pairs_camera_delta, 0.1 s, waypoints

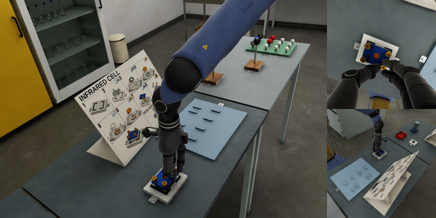R 34 191 826, 10 82 56, 31 -56 77, 1, tips 0 -13 177, 15 10 178, -15 11 178. Camera 684, -10 -82 -57

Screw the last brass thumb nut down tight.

position x=-4 y=-2 z=+4 rotation rx=+4.8 ry=+41.4 rz=+28.8 grip=-1 thumb thumb_x=+0 thumb_y=+6 thumb_z=-3 index index_x=+0 index_y=-3 index_z=-1 middle middle_x=+0 middle_y=-5 middle_z=-2
